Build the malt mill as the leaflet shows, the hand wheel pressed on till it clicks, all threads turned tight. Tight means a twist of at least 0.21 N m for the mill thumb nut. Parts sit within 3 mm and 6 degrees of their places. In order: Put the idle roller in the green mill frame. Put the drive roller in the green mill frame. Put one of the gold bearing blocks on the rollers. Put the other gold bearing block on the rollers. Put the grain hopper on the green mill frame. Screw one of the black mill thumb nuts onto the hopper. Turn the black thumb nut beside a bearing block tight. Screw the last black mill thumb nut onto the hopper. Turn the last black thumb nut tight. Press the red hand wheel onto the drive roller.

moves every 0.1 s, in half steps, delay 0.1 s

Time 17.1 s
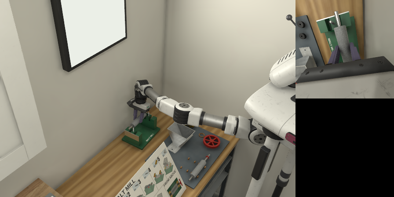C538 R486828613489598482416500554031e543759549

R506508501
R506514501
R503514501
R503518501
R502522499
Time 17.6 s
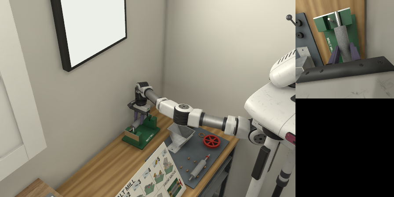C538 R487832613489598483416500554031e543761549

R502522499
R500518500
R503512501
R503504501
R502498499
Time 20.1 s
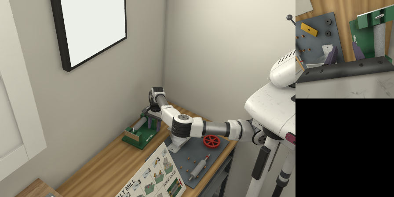C538 R511827591493598480417505556046e539752520

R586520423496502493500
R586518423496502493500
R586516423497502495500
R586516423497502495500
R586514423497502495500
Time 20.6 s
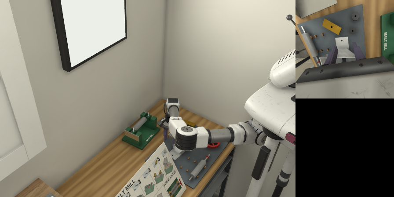C538 R533832571496597477419510557046e542751500

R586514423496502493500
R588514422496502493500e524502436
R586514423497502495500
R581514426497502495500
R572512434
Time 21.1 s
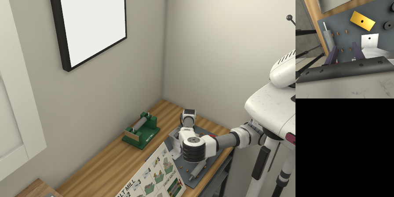C538 R556835551499597475420515559046e548750483

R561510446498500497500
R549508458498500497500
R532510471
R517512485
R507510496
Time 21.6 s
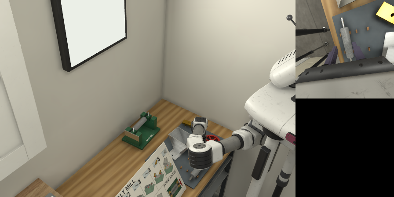C538 R568838540501596473421517559046e553749473

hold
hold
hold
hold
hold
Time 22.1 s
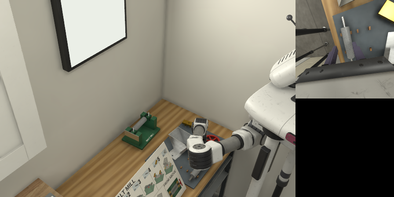C538 R569839540501596473421517559046e553750473

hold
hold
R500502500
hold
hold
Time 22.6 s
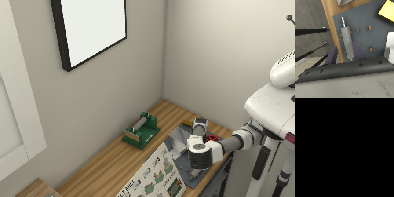C538 R569839540501596473421517559046e553750473

hold
R498512501
R498528501e496526505
R501544502
R501552502
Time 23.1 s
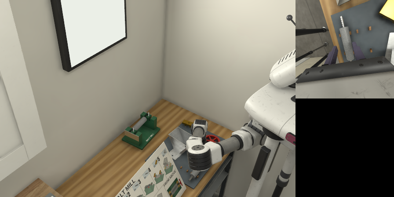C538 R569843540501596473421518559046e552752473

R500548500
R500538500
R500524500
R500514500
R500508500
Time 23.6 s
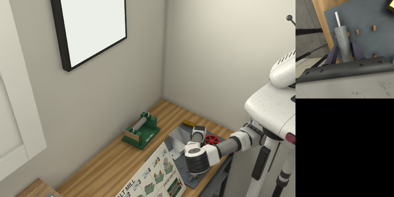C538 R569853540501596473421518559046e551759475

hold
hold
hold
R500498500500498500460
R500498500500498500460
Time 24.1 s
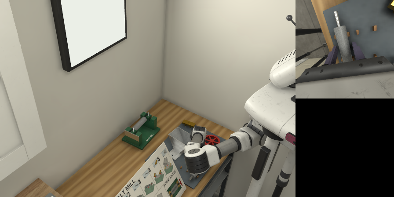C538 R569854540501596473421517559046e551760476

R500500500500500500460
hold
R500500500500500500460
R498500501500500500468
hold
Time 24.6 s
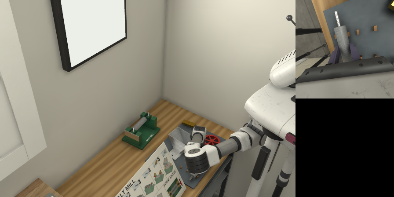C538 R569853540502596473421518558031e551760476

hold
R500492500
R500478500
R498456504501500502500
R491434508502500503500e507460489
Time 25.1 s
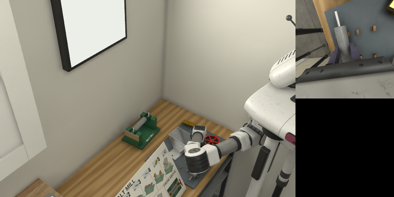C538 R569851540502596473421518558031e551759475

R480414517507498507500e513454487
R467406530512498516500
R451408539518498522500
R441414548520498525500
R429426556522496529500
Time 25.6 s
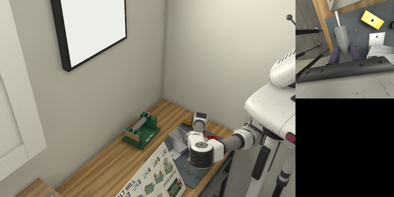C538 R560830547490598483419502558031e554747472

R422444565522496529500
R418464572521498527500
R414480577520498528500e477512535
R414492581520498528500
R416500580519498526500
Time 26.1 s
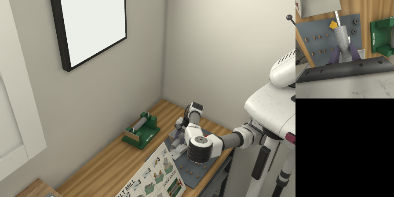C538 R539820565466594500421471554031e552743476

R416504580517498524500
R417506579516498523500
R418506581515498524500
R419506583516498526500
R419506583516498526500
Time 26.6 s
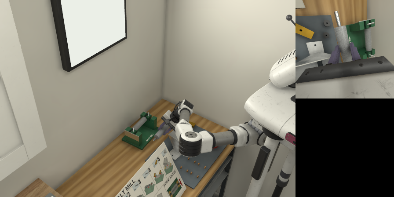C538 R517822585446584511428448546031e545749490

R422508579515498524500
R426506574515498524500
R435506566513500520500
R447506554511500517500
R458506542507500512500
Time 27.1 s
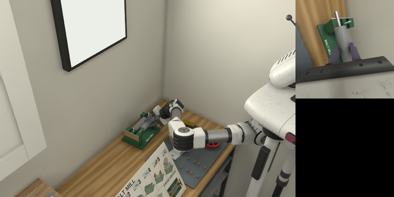C538 R498824604431570519439430538031e540758505

R473506528504500507500
R488508515
R498506504
hold
hold
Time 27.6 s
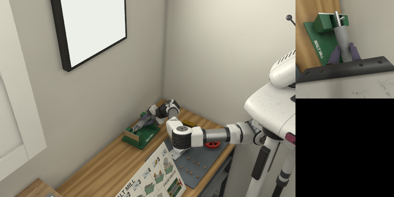C538 R493827609429567521442427536031e539761511

hold
R500496500501500502500
hold
hold
R503494501
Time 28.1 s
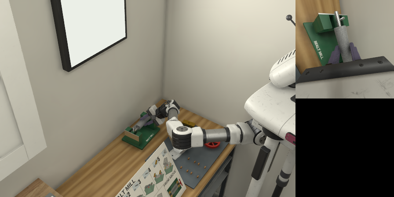C538 R493827609428567521442427536031e539762511

hold
hold
hold
R502494499
hold
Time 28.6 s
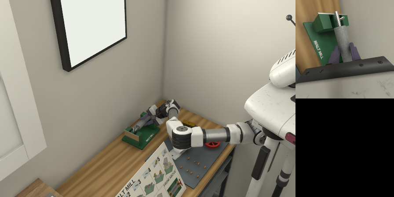C538 R493827609429567521442427536031e539762511

hold
R501502497
R498510497501502502500
R498516497
R499516498
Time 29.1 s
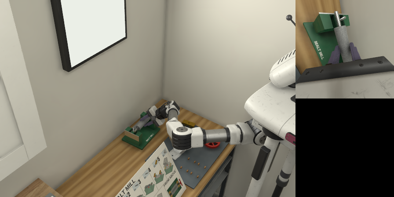C538 R492829609428566521443427537031e539762511

R502520499
R502524499
R502524499
R503522501
R503516501
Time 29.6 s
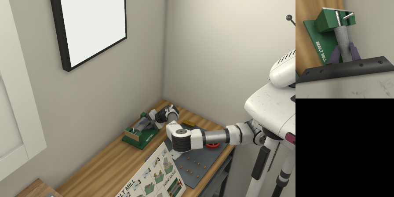C538 R492835609428566521443427537031e539766511

R502508499
hold
hold
hold
R500498500500500500540
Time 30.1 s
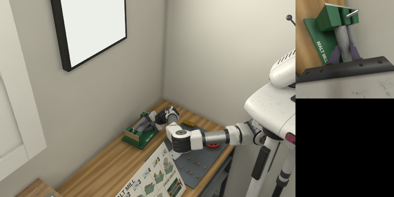C538 R492838609428566522443427537031e540768512

R500498500500500500540
R502498499500500500540
R502498499500500500540
R502502499500500500540
R500502500498500501540
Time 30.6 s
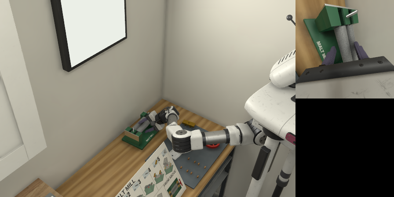C538 R492837609429567522443427537064e540768512

hold
hold
hold
hold
hold
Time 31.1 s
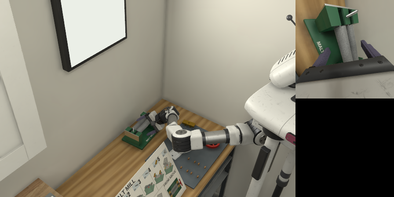C538 R492837609428566521443427537097e539768512

hold
R506496499
R516486495
R523476491
R526470489498502497500
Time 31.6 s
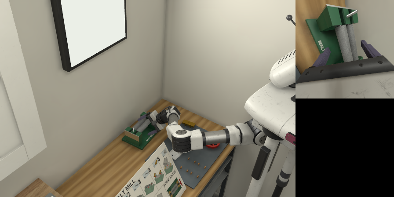C538 R494836608428566521443427537097e539767511

R529468482495508491500
R532466476492514486500
R539464464488518484500
R545464451483522480500
R550468441480524479500
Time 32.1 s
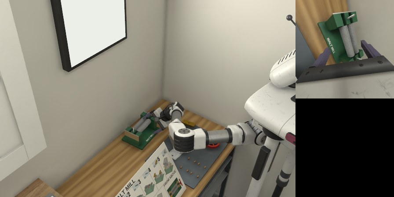C538 R503827602438575523441435548097e540758504

R551472433480526479500
R550480429478526480500
R549486423477526481500
R547494419476526484500e531460443
R546504418476524484500
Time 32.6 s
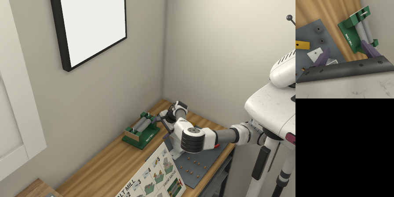C538 R516821584456588520446457572097e546742489

R543514417474524485500
R540522416473526486500
R535532420474526488500
R531542424475524490500
R526546435474522492500
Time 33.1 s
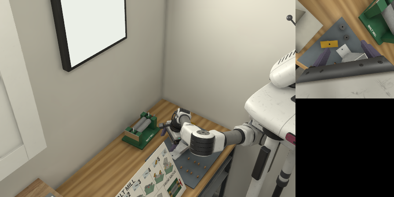C538 R527827563470595507460481590097e554735477

R518546446475522494500
R512544459480518494500
R507540470485512495500
R506532482490508499500
R504524491
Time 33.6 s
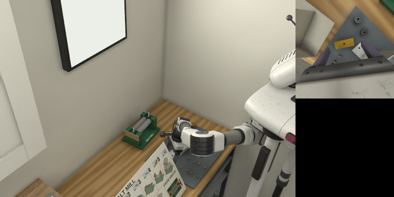C538 R531838551475597495475499597097e554736477

R501514497
hold
hold
R500500500
hold
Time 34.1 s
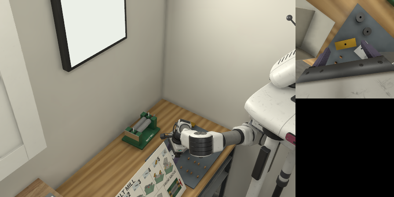C538 R531841551475597494475500597097e553737478

hold
hold
hold
R500502500
hold
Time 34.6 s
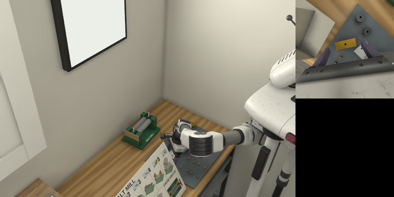C538 R531841551475597494475500597097e553737478

hold
hold
R500510500
R501522502
R501536502
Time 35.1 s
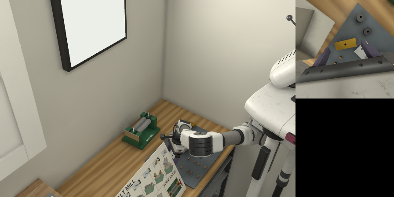C538 R531842551475597494475500597097e553738478

R501542502
R500538500
R502530499
R500520500
R500512500
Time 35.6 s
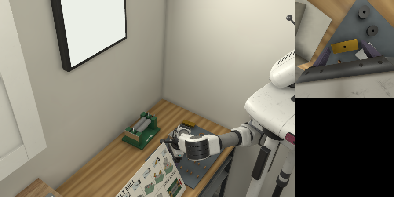C538 R531851551475597494475500597097e550745480

hold
hold
hold
R500500500500498500460
R500500500500498500460
